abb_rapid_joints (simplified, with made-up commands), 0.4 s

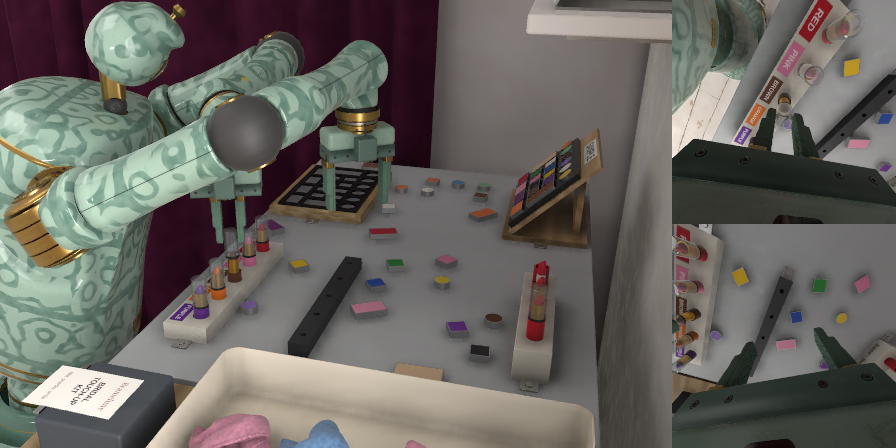R joints 138 15 -99 82 -101 113 -82, 562 -45 163, 1 0 -100, 94 35 1, 80. L joints 137 0 -89 111 145 -99 54, 355 -67 109, 2 0 -100, 100 7 2, 23. Torso joints 129. Base. Camera 533 -1159 590, -1 92 -39, 100 1 0
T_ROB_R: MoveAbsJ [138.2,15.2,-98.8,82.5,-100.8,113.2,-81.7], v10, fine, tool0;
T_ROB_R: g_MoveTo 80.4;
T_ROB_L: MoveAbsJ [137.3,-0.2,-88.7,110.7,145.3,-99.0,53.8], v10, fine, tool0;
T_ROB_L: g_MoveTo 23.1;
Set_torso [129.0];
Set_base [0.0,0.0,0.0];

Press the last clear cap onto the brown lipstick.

T_ROB_L: MoveAbsJ [136.5,-0.3,-89.2,111.2,144.0,-98.3,53.9], v20, fine, tool0;
T_ROB_L: g_MoveTo 0.0;
